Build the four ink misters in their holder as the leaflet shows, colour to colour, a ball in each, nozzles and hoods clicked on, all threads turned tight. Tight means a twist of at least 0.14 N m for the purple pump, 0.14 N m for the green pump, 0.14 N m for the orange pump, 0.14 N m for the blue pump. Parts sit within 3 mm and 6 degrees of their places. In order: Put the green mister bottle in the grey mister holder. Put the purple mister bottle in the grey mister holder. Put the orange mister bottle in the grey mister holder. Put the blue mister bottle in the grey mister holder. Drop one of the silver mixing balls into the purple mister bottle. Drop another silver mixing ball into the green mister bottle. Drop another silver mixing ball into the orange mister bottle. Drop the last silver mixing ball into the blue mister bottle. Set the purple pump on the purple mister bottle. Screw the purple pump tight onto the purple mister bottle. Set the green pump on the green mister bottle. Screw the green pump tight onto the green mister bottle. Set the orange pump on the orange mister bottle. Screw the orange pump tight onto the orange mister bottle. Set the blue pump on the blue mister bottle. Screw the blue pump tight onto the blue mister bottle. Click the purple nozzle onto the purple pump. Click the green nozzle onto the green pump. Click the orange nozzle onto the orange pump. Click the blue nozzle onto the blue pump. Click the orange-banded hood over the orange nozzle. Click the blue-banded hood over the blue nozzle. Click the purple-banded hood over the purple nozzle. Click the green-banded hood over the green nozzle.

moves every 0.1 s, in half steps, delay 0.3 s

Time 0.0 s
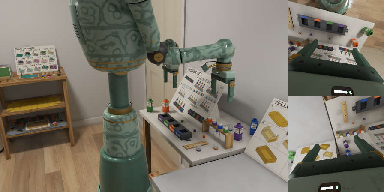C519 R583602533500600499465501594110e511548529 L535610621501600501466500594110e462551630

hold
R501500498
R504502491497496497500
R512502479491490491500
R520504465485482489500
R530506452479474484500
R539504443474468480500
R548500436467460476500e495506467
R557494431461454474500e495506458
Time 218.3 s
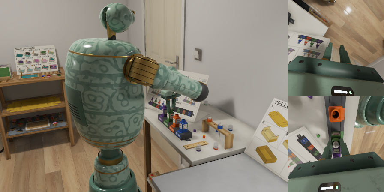C519 R534648606499600500404499473024e559593538 L481628682500600499432500573024e409567677

R496500499500606503500
R497500500499608502500
R498500499499608504500
R498500499499608504500e504490501
R497498500500606503500
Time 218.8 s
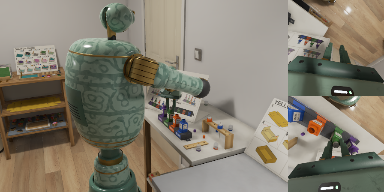C519 R533648606499600500418499558024e560589539 L481628682500600499432500573024e409567677

R497500500499606502500
R497498500499580502500
R497498500502538501500
R497498500502508501500
hold
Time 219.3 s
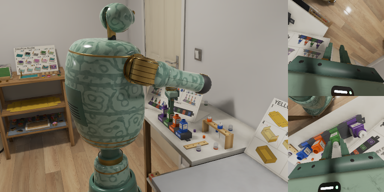C519 R533648606499600499502501600024e561585540 L481628682500600500432500573024e409567677

R500498500502498501510
hold
hold
R498500499
hold
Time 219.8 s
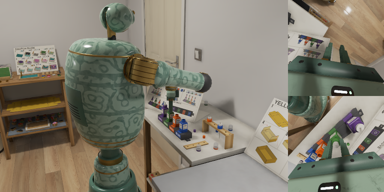C519 R533648606498600500510500599035e562585540 L481628682500600499432500573024e408567677

R500500500500474500500
R500500500500430500500e495516496
R501500498501402498500
R498500499501392498500
R500498500501392498500
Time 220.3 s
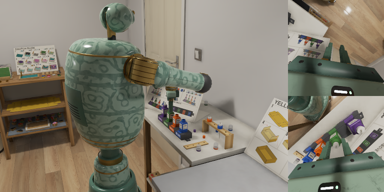C519 R533648606498600500477500597034e561586540 L481628682500600499432500573024e408567677

R500498500501392498500
R500500497501394498500e494522495
R498500499503392500500
R500500500503394500500
R500498500501392498500
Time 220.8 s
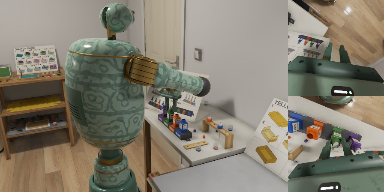C519 R533648606498600500406498534034e560590539 L481628682500600499432500573024e409567677

R498500499501392498500
R500500500501392498500
R501500498503394497500e490520497
R498500499503394497500
R498500499501392498500
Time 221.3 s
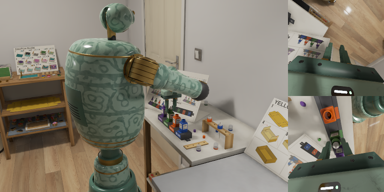C519 R533648606498600500420498440034e558594538 L481628682500600499432500573024e408568677

R500500500501394498500
R501500498501392498500
R500498500503394500500e490518497
R498498499503394500500
R498500499501394498500
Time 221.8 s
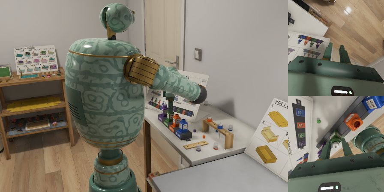C519 R533648606498600500498500400034e556598538 L481628682500600499432500573024e408567677

R500500500501394498500
R501500498501392498500e488518498
R500498500503394500500
R498500499503392500500
R500500500503392497500
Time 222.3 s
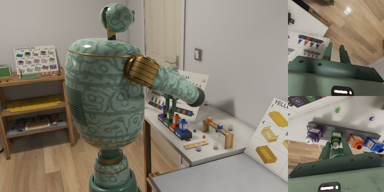C519 R533648606498600500588502452034e553602538 L481628682500600499432500573024e408567677

R498500499501392498500
R498498499501394498500e487516500
R501500498503394500500
R501500498503422500500
R500500500500464500500
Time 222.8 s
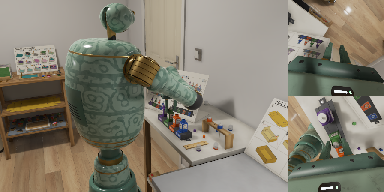C519 R533648606498600500592502539034e551606538 L481628682500600499432500573024e408567677

hold
hold
R498498499500500500485
hold
hold
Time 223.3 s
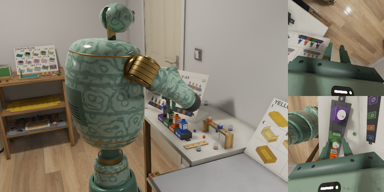C519 R533648606498600500573502569034e550607538 L481628682500600499432500573024e408567677

hold
hold
R500498500500530500500
R500498500500572500500
R500500500500600500500e507492498
R498500499499608502500
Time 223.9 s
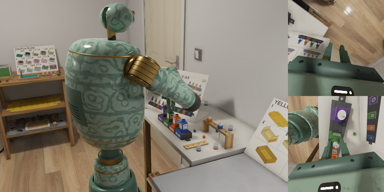C519 R533648606498600500583502556024e550606538 L481628682500600499432500573024e408567677

R498500499499610502500
R498500499499610502500e510488500
R498500499499610502500
R498500499499610502500
R498500499497610503500e509488502
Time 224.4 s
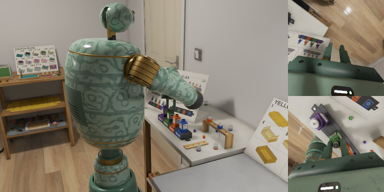C519 R533648606498600500596502471024e553603537 L481628682500600499432500573024e409567677

R498500499497608503500
R500500500497608503500
R500500500499608502500e506488502
R498500499499610502500
R498500499499612502500
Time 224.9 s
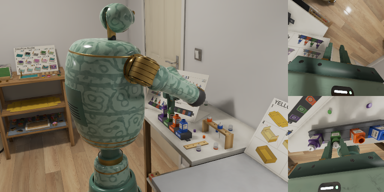C519 R533648606498600500516500401024e555599538 L481628682500600500432500573024e408567677

R500500500499610502500
R500500500497610503500e506490502
R498500499497610503500
R498500499499610502500
R498500499499610502500
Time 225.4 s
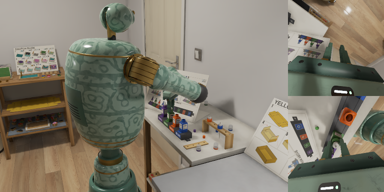C519 R533648606498600500424499435024e557596538 L481628682500600499432500573024e409567677

R498500499497610503500e504488501
R498500499497598503500
R496500499499582504500
R496500499500562503500
R498498499500548503500
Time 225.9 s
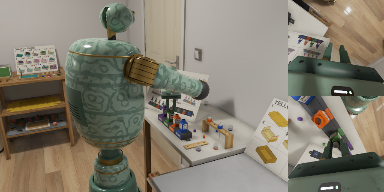C519 R534648606499600500402499518024e559592539 L481628682500600499432500573024e408567677

R498498499499530502500
R498498499500514500500
hold
hold
R498498499499502502519
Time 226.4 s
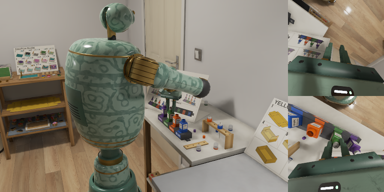C519 R533648606499600500415499552025e560590539 L481628682500600499432500573024e408567677

hold
hold
R500500500
R500496500
R498484499
R498470499
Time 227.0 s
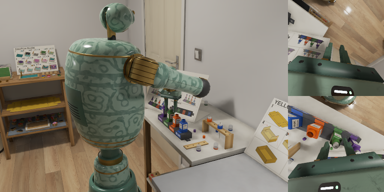C519 R533648606498600500415499553044e560590539 L481628682500600499432500573024e408567677

R500458500
R504452498e511476499
R516452490500498500500
R535456480500496500500
R558462468501494498500
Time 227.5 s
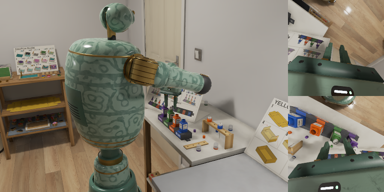C519 R533640606498600500415498553044e562585539 L481628682500600499432500573024e409567677

R575474456500494500500
R585484451500494500500
R587490448498494499500
R587496448498492499500e517504436
R585500448500492497500
